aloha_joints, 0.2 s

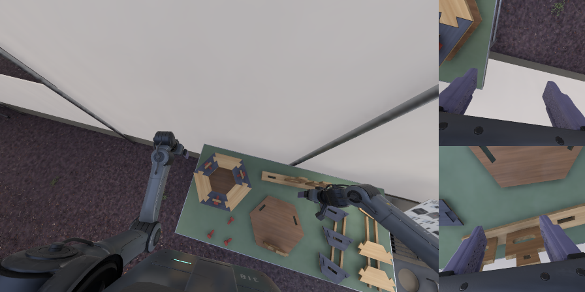R joints 38 73 -78 100 -53 -19 115, 322 -442 975, 0 0 -100, 12 99 0, 76. L joints -3 1 4 104 6 -101 -10, 410 284 1011, 0 0 -100, 0 100 0, 94. Torso joints 681. Base. Camera 214 11 1788, 35 7 -93, 19 -98 0
[-0.060, 0.014, 0.067, 1.816, 0.105, -1.757, -0.169, 1.00, 0.660, 1.281, -1.362, 1.739, -0.925, -0.327, 2.004, 0.81, 0.681, 0.000, 0.000, 0.000]

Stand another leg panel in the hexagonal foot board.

[-0.062, 0.016, 0.068, 1.818, 0.105, -1.759, -0.170, 1.00, 0.658, 1.280, -1.363, 1.742, -0.925, -0.328, 2.007, 0.81, 0.681, 0.041, -0.022, 0.064]
